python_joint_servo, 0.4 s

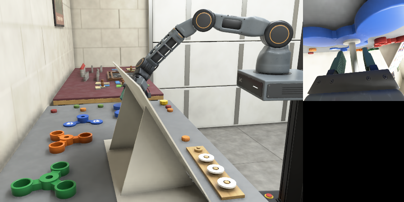R joints 11 72 62 68 48 62, 702 1 62, 42 61 -67, -83 56 -1, 47. Torso joints 594. Base. Camera 645 1201 360, -4 -97 -25, -100 4 -1
arm.servo_j([0.200, 1.263, 1.083, 1.188, 0.829, 1.086])
arm.gripper.move(0.047)
torso.move(0.594)
base.move(0.000, 0.000, 0.000)

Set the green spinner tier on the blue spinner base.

arm.servo_j([0.252, 1.014, 1.239, 0.862, 0.775, 1.426])
arm.gripper.move(0.063)
